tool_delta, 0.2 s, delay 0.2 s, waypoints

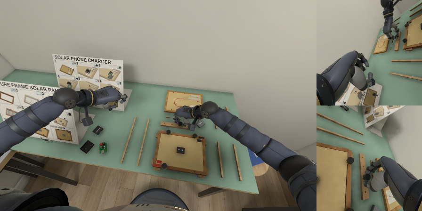R 121 636 379, 0 100 0, -77 0 64, 17, tips 15 26 124, 24 59 125, 7 58 125, -10 41 57, -21 40 52. L -184 488 390, 12 94 32, -83 27 -49, 10, tips 18 -29 106, 18 -65 107, 7 -43 74, -10 -40 66, -21 -39 59. Base. Camera 678, 0 79 62, 100 0 0

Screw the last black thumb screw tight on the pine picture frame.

R512485484499501499485t501511497i499495498m500494498r500500500l501499500 L500500500500500500501t500501500i500500500m500499499r500499499l500500500 B500500499
